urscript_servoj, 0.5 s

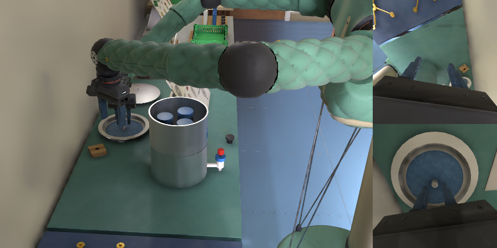R joints 88 27 -122 71 -80 58 127, 921 -211 44, 0 0 -100, -100 -8 0, 34. L joints 107 44 -115 94 101 -76 -79, 846 272 342, 0 0 -100, 82 -58 0, 67. Torso joints 733. Base. Camera 550 1469 1058, 5 -85 -52, -100 -6 0
servoj([1.5288, 0.4766, -2.1339, 1.2309, -1.4038, 1.0067, 2.2127]) # right
rq_move(177) # right
servoj([1.8739, 0.7732, -2.0105, 1.6478, 1.7658, -1.3290, -1.3827]) # left
rq_move(101) # left
set_torso([0.733])
set_base([0.000, 0.000, 0.0000])

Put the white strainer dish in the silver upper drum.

servoj([1.5138, 0.4700, -2.1332, 1.2138, -1.4054, 0.9991, 2.2060]) # right
set_base([0.000, 0.000, 0.0001])
